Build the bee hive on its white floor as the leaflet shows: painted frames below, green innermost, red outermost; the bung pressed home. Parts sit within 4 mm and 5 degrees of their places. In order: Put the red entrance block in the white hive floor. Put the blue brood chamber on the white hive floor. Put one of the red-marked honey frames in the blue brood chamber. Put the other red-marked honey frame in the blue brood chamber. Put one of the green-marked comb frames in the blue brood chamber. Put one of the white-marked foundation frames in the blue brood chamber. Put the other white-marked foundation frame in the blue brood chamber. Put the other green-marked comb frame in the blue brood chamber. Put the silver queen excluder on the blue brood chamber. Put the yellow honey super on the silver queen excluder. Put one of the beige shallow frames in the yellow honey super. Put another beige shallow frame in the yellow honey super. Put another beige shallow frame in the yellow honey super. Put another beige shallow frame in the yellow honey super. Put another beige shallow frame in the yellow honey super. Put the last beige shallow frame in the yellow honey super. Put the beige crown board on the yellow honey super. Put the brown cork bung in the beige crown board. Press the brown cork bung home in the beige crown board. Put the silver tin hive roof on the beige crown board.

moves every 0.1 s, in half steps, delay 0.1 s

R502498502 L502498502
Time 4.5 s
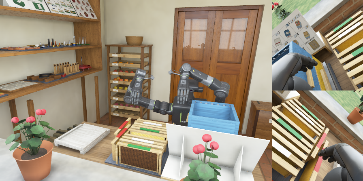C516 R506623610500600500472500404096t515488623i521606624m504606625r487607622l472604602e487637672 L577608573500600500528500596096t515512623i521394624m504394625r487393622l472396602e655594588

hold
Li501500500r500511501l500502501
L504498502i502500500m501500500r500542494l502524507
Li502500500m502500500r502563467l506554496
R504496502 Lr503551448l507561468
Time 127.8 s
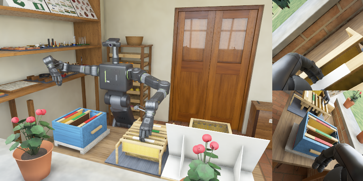C516 R334604657500600500574500432028t515525624i523567626m507568625r490540566l479539559e319583742 L513658524498600495534506594016t515470624i524439626m507438625r490459557l479460552e555600620

L500468502r500499499l500499499
L500446500
L500420500e506472499
L500398500r499499499l500499500e506464499
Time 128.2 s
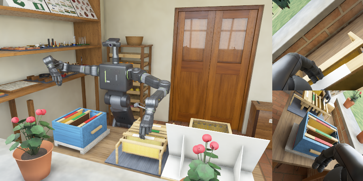C516 R334604657500600500574500432028t515525624i523567626m507568625r490540566l479539559e319583742 L513649524498600494534506594016t515470624i524439626m507438625r490458557l478459551e556597620

L500384502e504464498
L500380502e500468496
L493382507500502500500e495466491
L483392510500506500500
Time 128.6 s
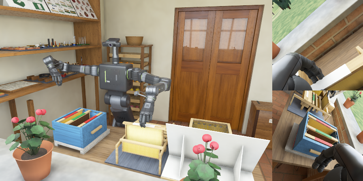C516 R334604657500600500574500433028t515525624i523567626m507568625r490540566l479539559e319583742 L513628524498600494534506594016t515470624i524439626m507438625r490457556l478458551e556590620

L462410520500514500500
L441430533502522500500
L420450545502530500500
L405462551500536500500
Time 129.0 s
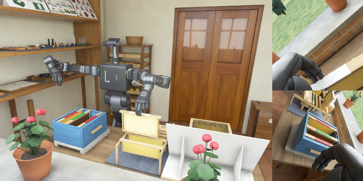C516 R334604657500600500574500432028t515525624i523567626m507568625r490540566l479539559e319583742 L503613530497600495546506589016t515470624i524439626m507438625r490457556l478458551e554587618

L397472554500538500500
L394474556500540500500e478490482
L398472556500538502500
L396472556500538502500
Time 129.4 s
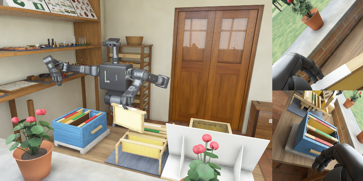C516 R334604657500600500574500432028t515525624i523567626m507568625r490540566l479539559e319583742 L482608540496600496567506574016t515470624i524439626m507438625r490457556l478458551e550585615

L398476556500538502500
L396480558500540500500
L398486556500540500500
L396490556500540500500
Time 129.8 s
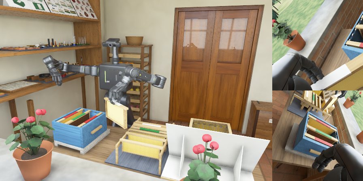C516 R334604657500600500574500432028t515525624i523567626m507568625r490540566l479539559e319583742 L462605550495600497584506554016t515470624i524439626m507438625r490457556l478458551e542585609

L396494558502538500500e445496474
L396496558500538500500
L396496558500540502500
L396496556500540502500
